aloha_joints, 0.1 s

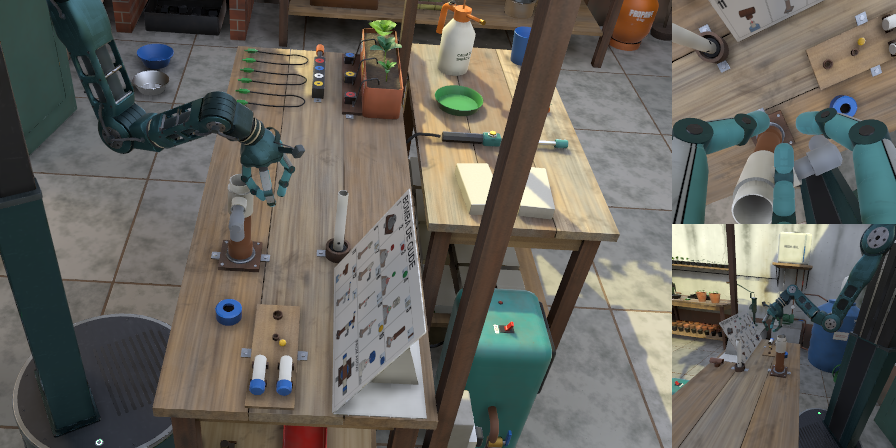R joints 53 9 114 33 -88 125, 376 -298 254, 13 -20 -97, -99 -13 -10, 27, tips 0 -23 150, 18 11 150, -18 10 150. Torso joints 832. Base. Camera -169 -1426 1253, 41 64 -65, 87 -48 7
[0.926, 0.161, 1.995, 0.575, -1.532, 2.181, 0.18, 0.000, -0.023, 0.150, 0.018, 0.011, 0.150, -0.018, 0.010, 0.150, 0.832, 0.000, 0.000, 0.000]

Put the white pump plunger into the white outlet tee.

[0.844, 0.124, 1.965, 0.621, -1.275, 2.057, 0.26, 0.000, -0.028, 0.153, 0.024, 0.014, 0.153, -0.024, 0.014, 0.153, 0.832, 0.000, 0.000, 0.001]
